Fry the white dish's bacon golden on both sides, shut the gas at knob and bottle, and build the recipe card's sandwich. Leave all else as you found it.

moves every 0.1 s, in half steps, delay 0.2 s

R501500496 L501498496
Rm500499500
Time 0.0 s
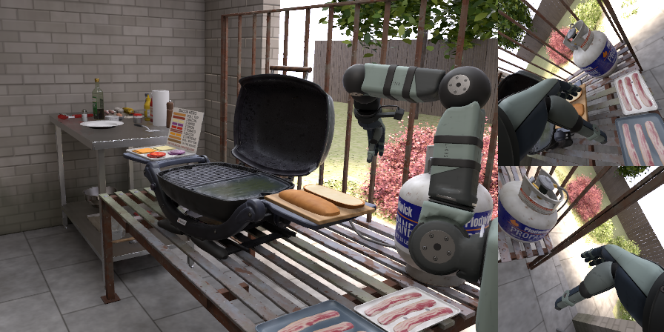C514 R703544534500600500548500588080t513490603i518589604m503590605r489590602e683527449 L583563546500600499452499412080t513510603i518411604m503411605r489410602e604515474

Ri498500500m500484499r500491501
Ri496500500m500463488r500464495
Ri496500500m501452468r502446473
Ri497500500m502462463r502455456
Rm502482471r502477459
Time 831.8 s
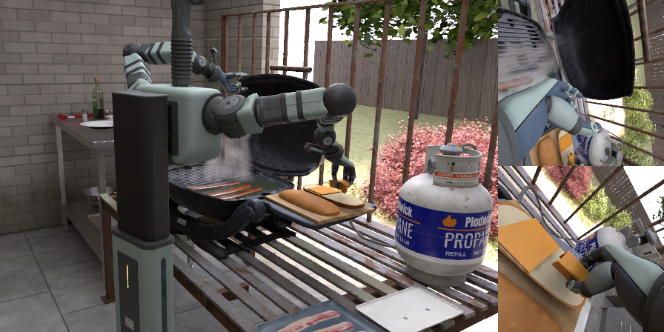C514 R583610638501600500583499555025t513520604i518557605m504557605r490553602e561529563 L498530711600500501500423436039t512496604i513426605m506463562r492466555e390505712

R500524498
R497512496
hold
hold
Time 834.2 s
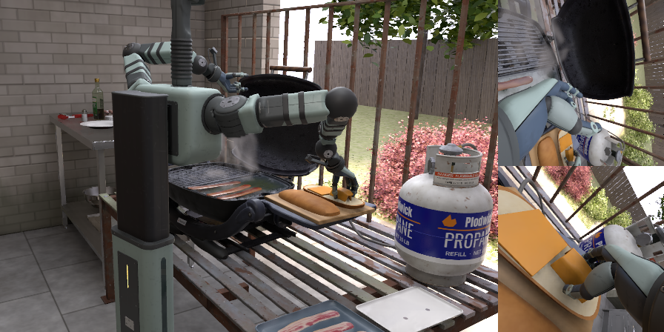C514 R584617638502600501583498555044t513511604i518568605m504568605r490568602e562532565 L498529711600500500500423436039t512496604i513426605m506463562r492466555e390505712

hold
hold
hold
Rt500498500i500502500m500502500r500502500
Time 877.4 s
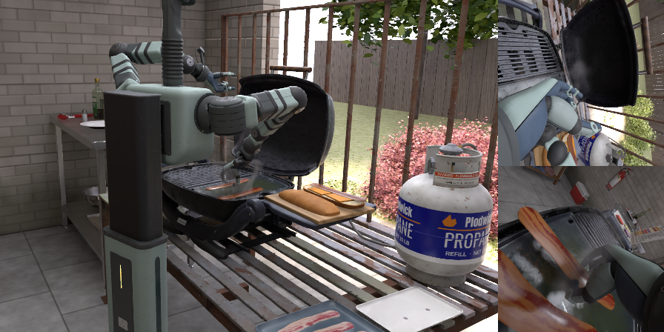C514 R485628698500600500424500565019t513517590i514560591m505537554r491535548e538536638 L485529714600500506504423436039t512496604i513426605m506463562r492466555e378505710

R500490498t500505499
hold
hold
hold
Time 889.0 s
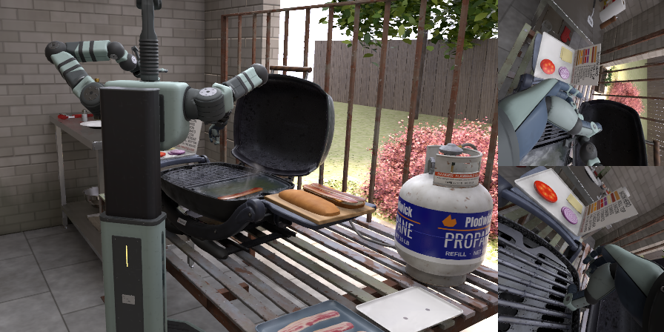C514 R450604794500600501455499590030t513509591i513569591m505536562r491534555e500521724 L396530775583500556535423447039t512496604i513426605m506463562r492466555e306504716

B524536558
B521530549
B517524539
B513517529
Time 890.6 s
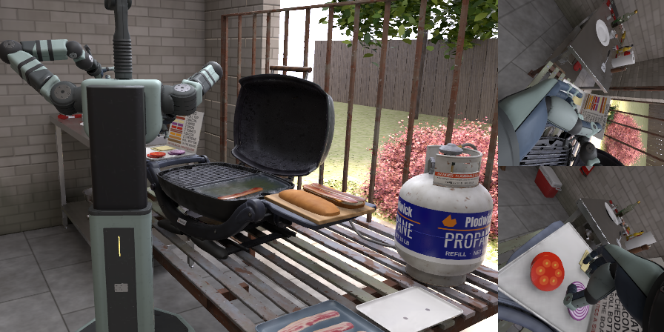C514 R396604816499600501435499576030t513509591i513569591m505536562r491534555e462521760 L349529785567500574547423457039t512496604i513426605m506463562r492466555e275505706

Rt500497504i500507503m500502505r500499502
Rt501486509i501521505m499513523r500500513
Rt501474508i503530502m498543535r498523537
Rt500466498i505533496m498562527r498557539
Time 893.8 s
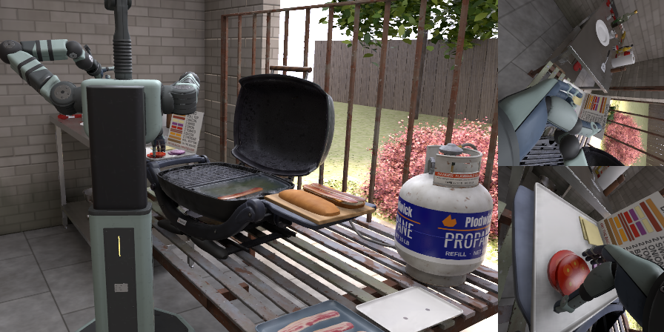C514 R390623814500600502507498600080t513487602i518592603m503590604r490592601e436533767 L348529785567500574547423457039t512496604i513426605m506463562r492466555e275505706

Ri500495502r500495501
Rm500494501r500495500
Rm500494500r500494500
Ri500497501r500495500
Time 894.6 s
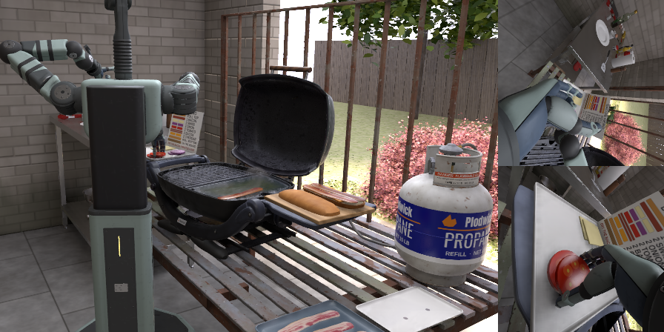C514 R390623814500600501507499600077t513492604i518582606m503582605r490579602e436533767 L348529785567500574547423457039t512496604i513426605m506463562r492466555e275505706

Rt500510502i500500501r500499500
Rt500508502i500499501
Rt499506501i500497501m500496500r500497500
hold
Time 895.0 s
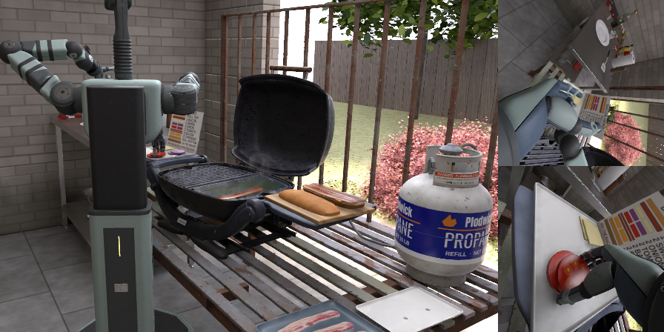C514 R390623814500600501507499600075t513495605i518584606m503583605r490579602e436533767 L348529785567500574547423457039t512496604i513426605m506463562r492466555e275505706

hold
R504492497
R504482497
R502474498
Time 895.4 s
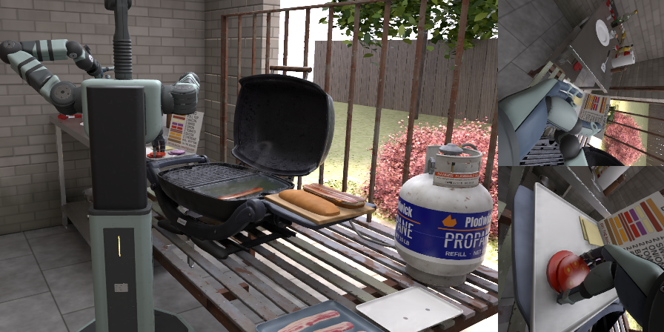C514 R390622814500600501507499600074t513496605i518583606m503582605r490578602e437533767 L348529785567500574547423457039t512496604i513426605m506463562r492466555e275505706

R502468498
R502456498
R503446493500498500500
R511440482500492500500
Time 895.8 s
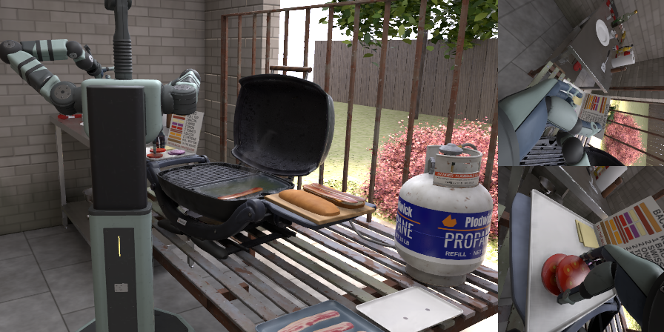C514 R390614814500600502506498600073t513496605i518583606m503581605r490578602e438528766 L348529785567500574547423457039t512496604i513426605m506463562r492466555e275505706

R517440471498486500500
R521452468498486498500
R518468473498488498500
R510484484
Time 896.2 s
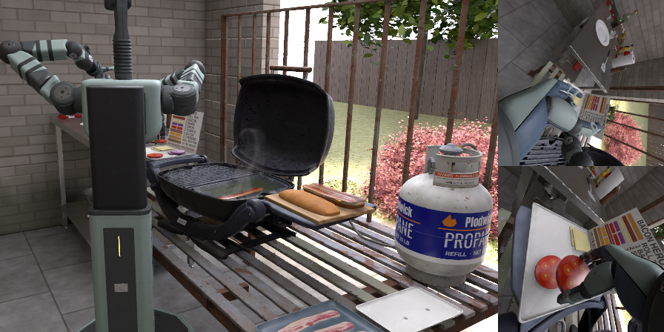C514 R393604809500600501498499600073t513496605i518583606m503581605r490578602e445518763 L349529785567500574547423457039t512496604i513426605m506463562r492466555e275505706

R503494493t499504501i500499500
hold
hold
hold
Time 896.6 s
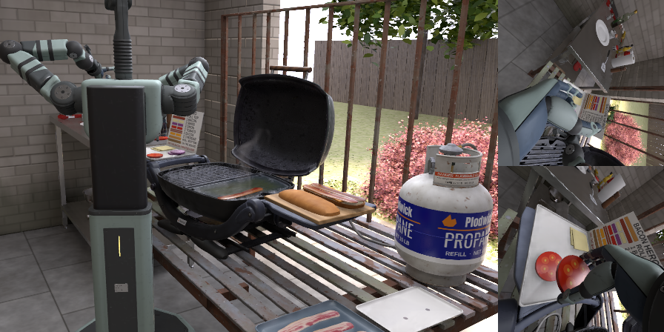C514 R394602807501600500496500600073t512496605i518582606m503581605r490577602e447517762 L348529785567500574547423457039t512496604i513426605m506463562r492466555e275505706

B498497495
B495492487
B490486477
B486481468
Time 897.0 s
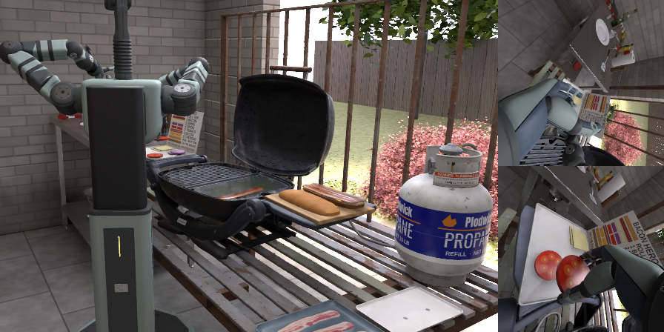C514 R399602806501600500498500600073t512496605i518582606m503581605r490577602e450517760 L353530785569500572546423456039t512496604i513426605m506463562r492466555e277505708

B482475459
B479471451
B476467444
B473463438
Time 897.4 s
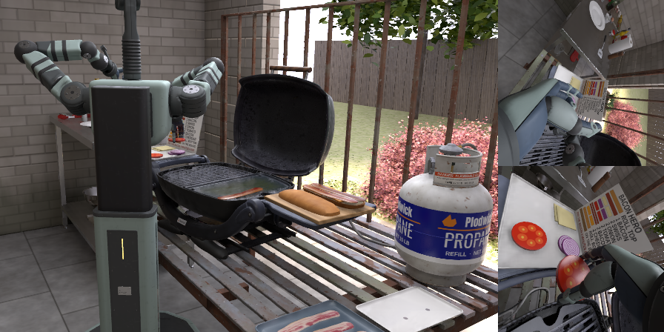C514 R425602797501600500509500600073t512496605i518582606m503581605r490577602e471517745 L377529781577500564541423451039t512496604i513426605m506463562r492466555e293504714

B470460432
B467457427
Rr500499501 B466456424
B464454420
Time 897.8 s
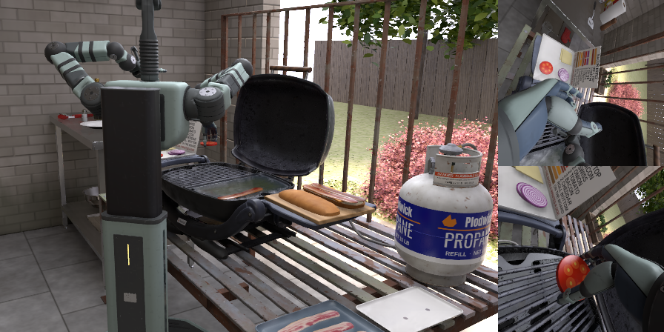C514 R467602776501600500529500596073t512496605i518582606m503581605r490577602e502517715 L417530770588500547530423444039t512496604i513426605m506463562r492466555e321504720

B464453419
R498498498502500500500t500504501r500498500 B464453419
Rr500499500 B464454421
B465455422
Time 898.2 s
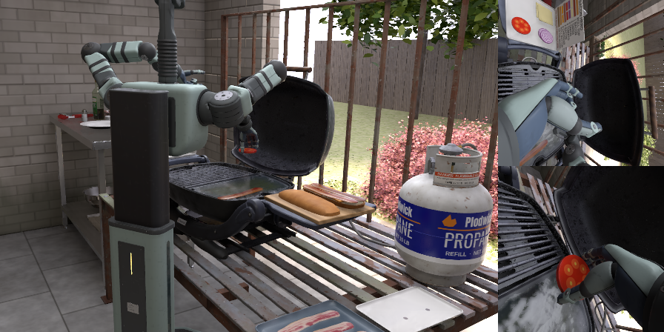C514 R511602738501600500552500586073t512496605i518582606m503581605r490578603e530517671 L461529744597500524515423438039t512496604i513426605m506463562r492466555e356505720

R497496496r500499500 B467457425
B469459429
B471462435
B474465441
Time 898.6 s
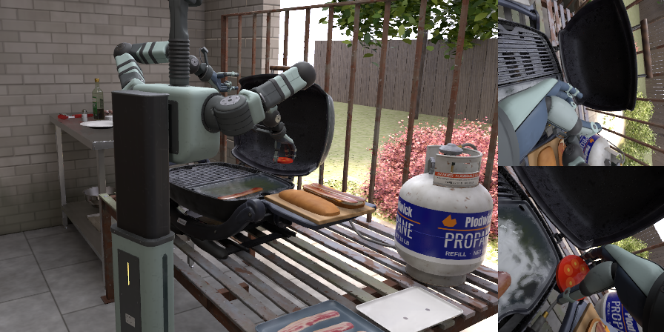C514 R546602689501600500571499570073t513496605i518582606m503581605r490577602e546517625 L499529708600500499499423436039t512496604i513426605m506463562r492466555e387505712

B477469448
B481474455
B485479464
B489484473
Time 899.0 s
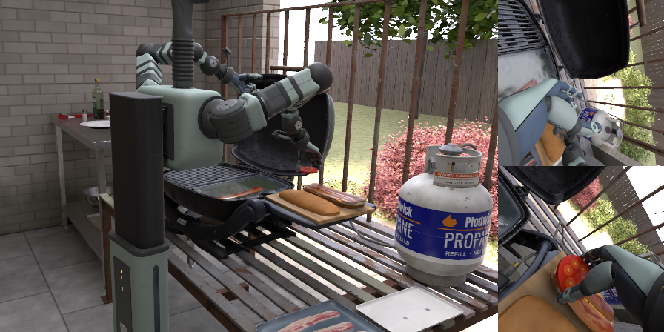C514 R559602659501600500580499559073t513496605i518582606m503581605r490577602e550517590 L515529684599500485491423437039t512496604i513426605m506463562r492466555e408505702

B492489482
B496495491
hold
hold
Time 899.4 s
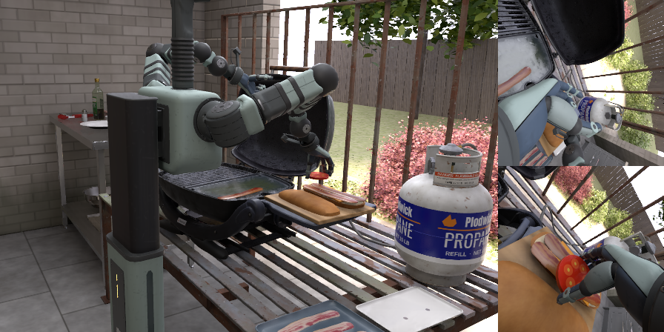C514 R563602645501600500584499554073t513496605i518582606m503581605r490577602e550517577 L521529673598500479487423437039t512496604i513426605m506463562r492466555e416505698

hold
hold
hold
hold
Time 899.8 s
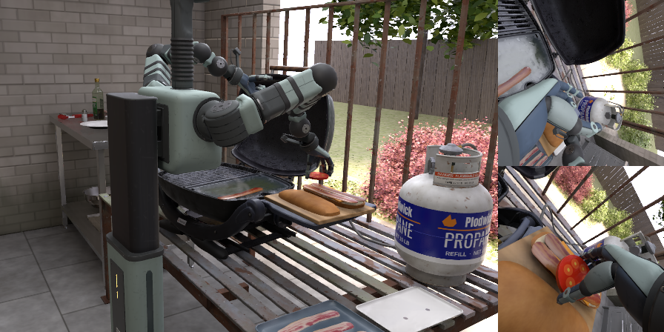C514 R563602647501600500584499554073t513496605i518582606m503581605r490577602e550517578 L520530675598500479487423438039t512496604i513426605m506463562r492466555e415505698

hold
hold
R511510516
R524522536
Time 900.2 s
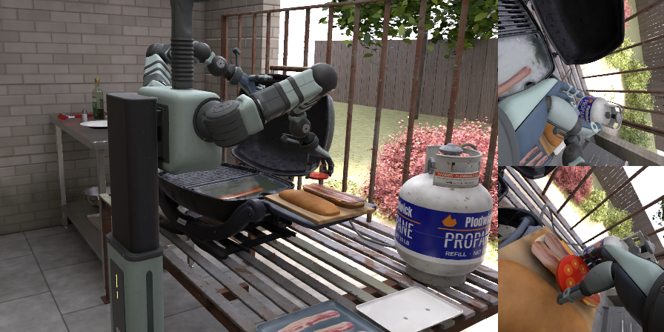C514 R563602646501600500584499554073t513496605i518582606m503581605r490577602e550517578 L520529674598500479487423437039t512496604i513426605m506463562r492466555e415505698

R535532549502498500500
R537536551
R524536533502498498500
R508532513
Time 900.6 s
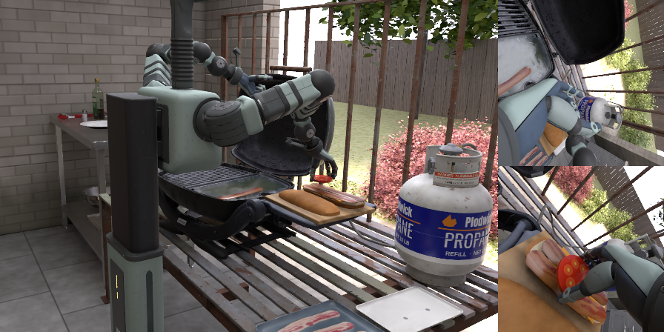C514 R570608656501600500583499555073t513496605i518582606m503581605r490577602e549523585 L520529674598500480487423437039t512496604i513426605m506463562r492466555e415505698

R500524500
R497518496
R499510496
hold
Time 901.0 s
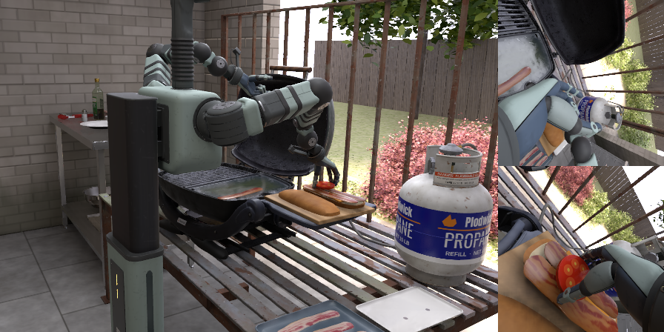C514 R571615658502600501583498556073t513496605i518582606m503581605r490577602e549528588 L520529674598500479487423437039t512496604i513426605m506463562r492466555e415505698

hold
hold
Rt499503500m500498500
Rt500501500m500499500r500499500
